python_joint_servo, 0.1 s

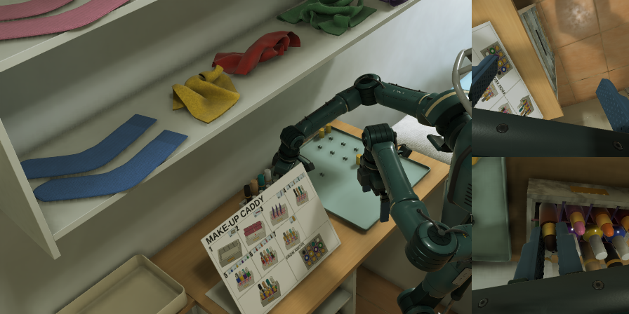R joints 75 67 -88 86 73 -69 58, 507 -458 91, 20 -13 -97, 57 82 1, 14. L joints 101 9 -76 100 -76 104 -86, 351 -33 330, 0 0 -100, 0 100 0, 110. Torso joints 403. Base. Camera 799 1001 1362, -8 -79 -61, -98 19 -12
right.servo_j([1.301, 1.173, -1.543, 1.498, 1.276, -1.203, 1.005])
right.gripper.move(0.014)
left.servo_j([1.763, 0.158, -1.318, 1.747, -1.328, 1.810, -1.498])
left.gripper.move(0.110)
torso.move(0.403)
base.move(0.000, 0.000, 0.000)

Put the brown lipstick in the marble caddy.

right.servo_j([1.266, 1.159, -1.550, 1.476, 1.262, -1.161, 1.011])
right.gripper.move(0.000)
